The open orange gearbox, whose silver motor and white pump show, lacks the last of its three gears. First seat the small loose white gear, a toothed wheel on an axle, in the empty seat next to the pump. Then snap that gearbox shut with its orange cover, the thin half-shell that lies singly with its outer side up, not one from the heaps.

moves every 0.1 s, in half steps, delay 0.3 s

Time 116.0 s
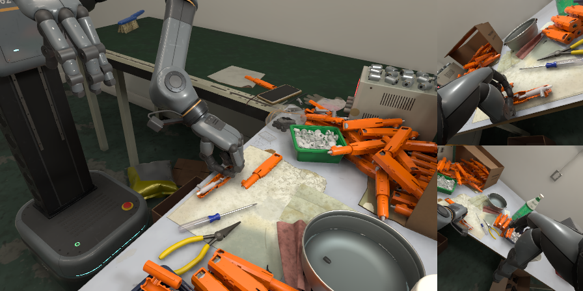C535 R449538351499600501582501442096t517487622i529606624m506607625r482607621e354533337 L505606376513599492408515535000t517462608i524448609m506456575r487459567e475515467

Lm500500497r500500497
Lt501496498i500504498
Lm500500497r500500497
Lt501497499m500500497r500500497
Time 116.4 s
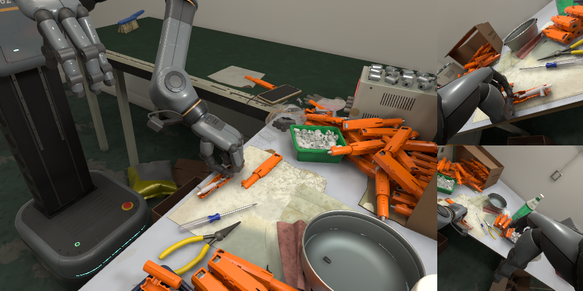C535 R449538351499600501582501442096t517487622i529606624m506607625r482607621e354533337 L505606376513599492408515535000t517461607i524449609m506456573r487459565e475515467

Lm500500497r500500497
Li500502499m500500497r500500497
Li500503499m500500497r500499498
Li500502499
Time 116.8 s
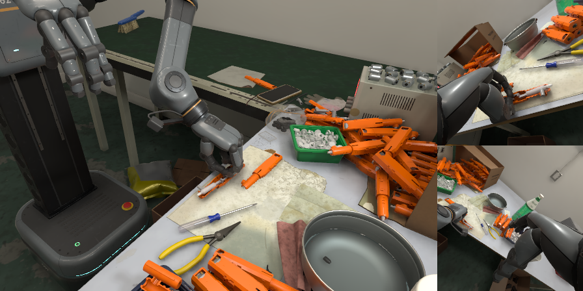C535 R449538351499600501582501442096t517487622i529606624m506607625r482607621e354533337 L505606376513599492408515535000t517461607i524450608m506456570r487459562e475515467

L500496500t501498499
L500492500m500500501r500500501
L500490500e497490497
L501490503
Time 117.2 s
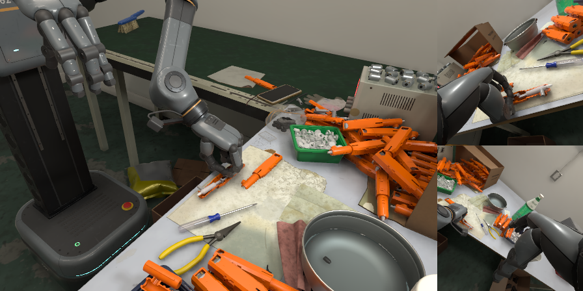C535 R449538351499600501582501442096t517487622i529606623m506607625r482607621e354533337 L505606376513599492408515535000t517461607i524450609m506456567r487458560e475515467

L501488504t501497499
L503484505i500503498
L502484507t501496498m500500499r500500499
L501486509t501498499i500502499m500500498
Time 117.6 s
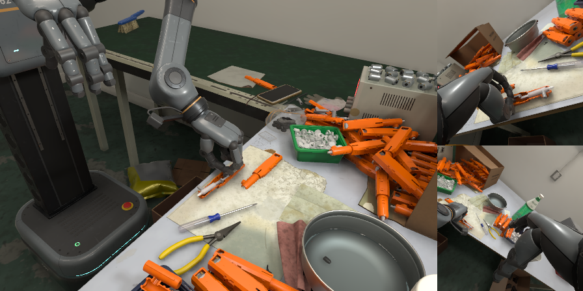C535 R449538351499600501582501442096t517487622i529606624m506607625r482607621e354533337 L505603376513599492408515535000t517461607i524450609m506456568r487459560e474512468

L502492507m500500499
Lm500500501r500500501
L500500500t500498499i500501499
hold
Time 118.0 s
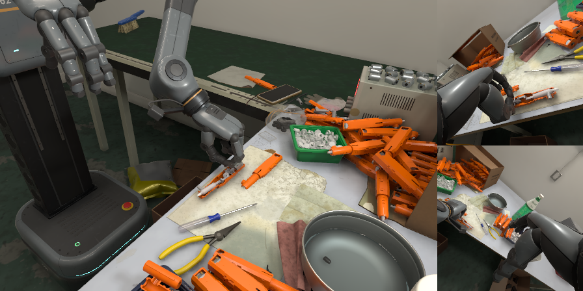C535 R449538351499600501582501442096t517487622i529606623m506607625r482607621e354533337 L505601378513599492408515535000t517461607i524450609m506456567r487459560e475510470

Lm500500501
L500492500t501499499
L498484499
L498478499
L500478500
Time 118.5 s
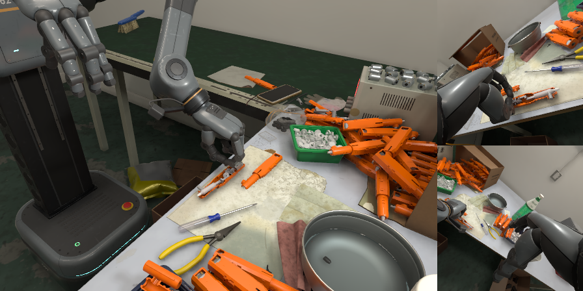C535 R449538351499600501582501442096t517487622i529606624m506607625r482607621e354533337 L505600378513599492408515535000t517461607i524450609m506456569r487459561e475510470

hold
hold
L500500500
hold
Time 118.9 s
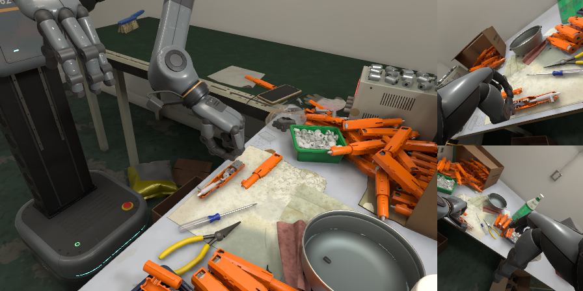C535 R449538351499600501582501442096t517487622i529606624m506607625r482607621e354533337 L505596378513599492408515535000t517461607i524450609m506456569r487459561e475508471

hold
Lt500501502i500498503
Lt499514512i501480515m500500502r500501501
Lt496534517i503459518m500500504r500501503
Lt500545512i504454510m500500505r500501505
Lt501538503i503465499m500500504r500500505
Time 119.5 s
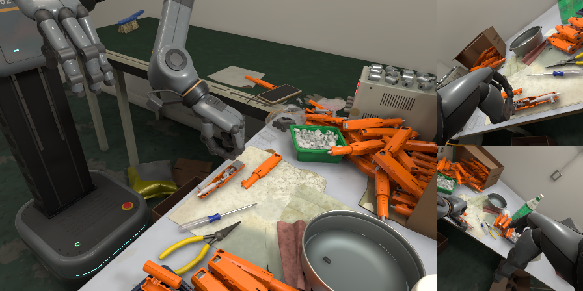C535 R449538351499600501582501442096t517487622i529606623m506607625r482607621e354533337 L505596378513599492408515535000t517464611i525445614m506456569r487459561e475508471

Lt503520499i502483497r500500503
Lt502508498
Lt500503499m500500501
hold
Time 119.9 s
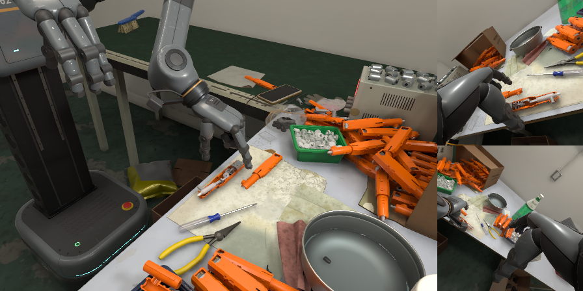C535 R449538351499600501582501442096t517487622i529606623m506607625r482607621e354533337 L505596378513599492408515535066t516509623i529396624m506456574r487460566e475508471

L500500500500498500500t500489501i499510501
L500500500501492503500t500483501i499515501e494496487
L498500499501486503500t500484501i499514500
L499498497499486502500t500487500i499511500
L499498497499486502500t500486500i499512500
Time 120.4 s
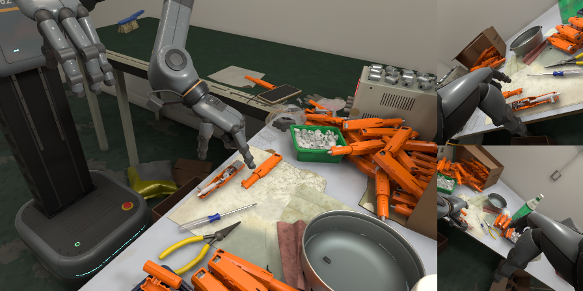C535 R449538351499600501582501442096t517487622i529606624m506607625r482607621e354533337 L505596378513599492407515534061t517506623i528401625m506456575r487460566e474508470

L498498499500486500500t500485500i499513500
L498498499500486500500t500488500i499512500
L498500499501486503500t500492500i499512500
L498500499501486503500t500494500i499512500
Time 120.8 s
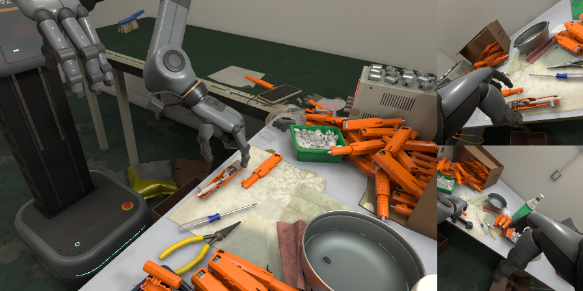C535 R449538351499600501582501442096t517487622i529606624m506607625r482607621e354533337 L505596378512599494404514523034t517488623i527418625m506456575r487460566e473508467

L499498497500486500500t500493500i499512500
L499500497500486500500t500491500i500505500
L498500499499486502500t500495500i500503500
L500498500499486502500t500493498i499509497m500500499r500500499
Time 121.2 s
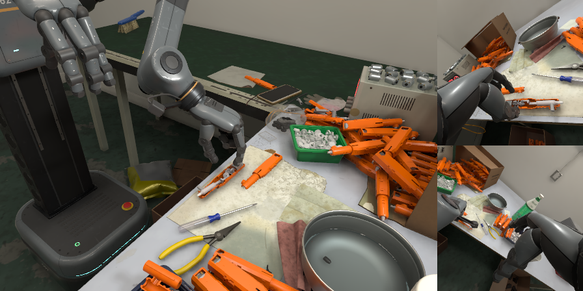C535 R449538351499600501582501442096t517487622i529606623m506607625r482607621e354533337 L505596377512599495402512513015t517477623i525433625m506456575r487460566e472509464

L498500499501486503500t499500500i500502500m500499500r500500501e491500484
L498500499501486503500t500497499i500504499m500500499r500500501
L499498497500486500500t502486496i499512495m500500498r500500498
L499500497500486500500t500500501i500499500m500501500r500500499
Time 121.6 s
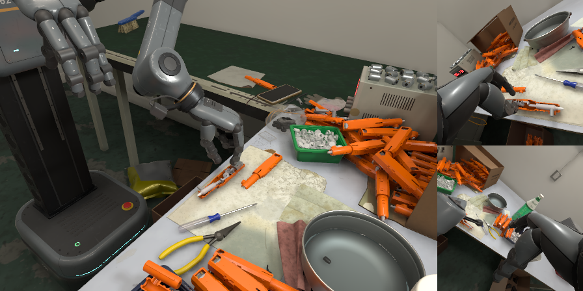C535 R449538351499600501582501442096t517487622i529606624m506607625r482607621e354533337 L504596377511599496401511502003t517468623i525442624m506456575r487460566e471510461

L501500498499486502500t501493498i500507498m500500499r500500498
L498500499501486503500t499506502i501491503m500500501r500500501
L498498499501486503500
L498498499500486500500
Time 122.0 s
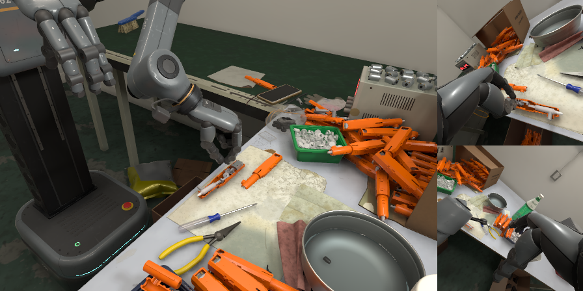C535 R449538351499600501582501442096t517487622i529606624m506607625r482607621e354533337 L504595377511599498401510491000t517463622i524446622m506457574r487460565e469511459

L498500499500486500500t500503501m500500501r500500501
L499500497499488502500
L501498498499486502500
L500498500501486503500
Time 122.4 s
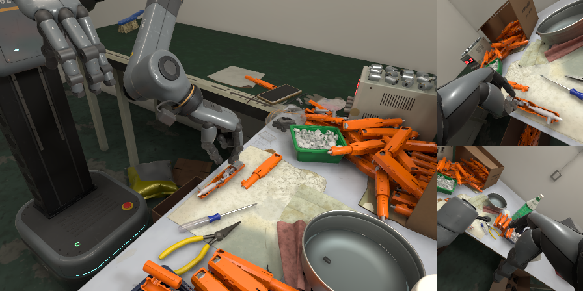C535 R449538351499600501582501442096t517487622i529606624m506607625r482607621e354533337 L504595377510600499402509481002t517467623i525439624m506456574r487460566e468513456

L498500499502486501500
L498500499500486500500
L498500499499486502500
L500498500499486502500
